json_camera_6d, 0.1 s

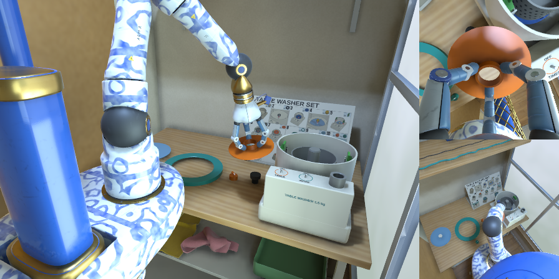R 132 10 877, 20 85 48, 4 49 -87, 40, tips 0 -28 146, 25 14 146, -25 15 146. Base. Camera 569, 0 -92 -39
{"arm": {"position": [0.132, 0.010, 0.877], "rotation": [0.979, -0.196, -0.062, 0.042, 0.487, -0.872], "gripper": 0.040, "thumb": [0.000, -0.028, 0.146], "index": [0.025, 0.014, 0.146], "middle": [-0.025, 0.015, 0.146]}, "base": [0.000, 0.000, 0.000]}

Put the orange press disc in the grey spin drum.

{"arm": {"position": [0.190, -0.019, 0.868], "rotation": [0.974, -0.219, -0.062, 0.053, 0.482, -0.874], "gripper": 0.026, "thumb": [0.000, -0.013, 0.140], "index": [0.006, 0.004, 0.137], "middle": [-0.007, 0.004, 0.137]}, "base": [0.000, 0.000, 0.000]}
